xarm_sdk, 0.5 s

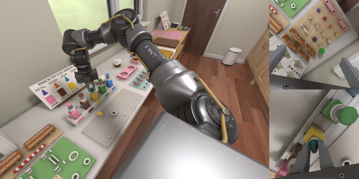R 612 -304 112, 0 0 -100, -51 -86 0, 18. L 421 321 332, 0 0 -100, -72 69 1, 110. Base. Camera 101 -66 553, 45 -59 -67, -79 -61 0
right.set_servo_cartesian([611.8, -304.0, 111.7, 179.9, 0.2, -30.4])
right.set_gripper_position(135)
left.set_servo_cartesian([421.2, 320.6, 332.3, 179.7, -0.1, -133.6])
left.set_gripper_position(850)
base.move(0.0, 0.0, 0.0)

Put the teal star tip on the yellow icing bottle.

right.set_servo_cartesian([611.9, -304.0, 109.1, 179.9, 0.2, -30.4])
right.set_gripper_position(228)
left.set_servo_cartesian([421.2, 320.7, 332.3, 179.7, -0.1, -133.6])
